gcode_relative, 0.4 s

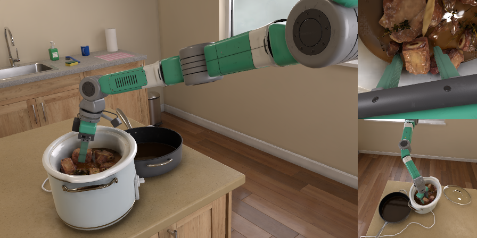R 681 -153 149, 25 17 -95, -52 85 1, 55. Base. Camera 33 630 640, 34 -86 -37, -93 -35 -4

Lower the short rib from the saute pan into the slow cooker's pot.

G91 G1 X0.2 Y0.4 Z36.8
